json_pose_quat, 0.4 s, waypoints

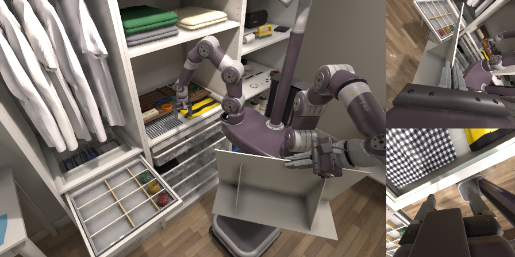R 188 -466 151, -3 -5 -100, -97 25 2, 79. L 328 286 461, 23 -72 -65, -70 -59 41, 7. Base. Camera 813 469 959, -46 -62 -63, -78 62 -4
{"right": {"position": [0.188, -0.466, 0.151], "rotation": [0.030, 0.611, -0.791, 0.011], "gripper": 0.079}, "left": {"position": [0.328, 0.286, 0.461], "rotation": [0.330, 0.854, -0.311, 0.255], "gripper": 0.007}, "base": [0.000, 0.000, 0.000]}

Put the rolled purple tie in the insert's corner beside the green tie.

{"right": {"position": [0.120, -0.599, 0.155], "rotation": [0.048, 0.496, -0.867, 0.021]}, "left": {"position": [0.328, 0.285, 0.462], "rotation": [0.331, 0.854, -0.310, 0.255], "gripper": 0.000}}
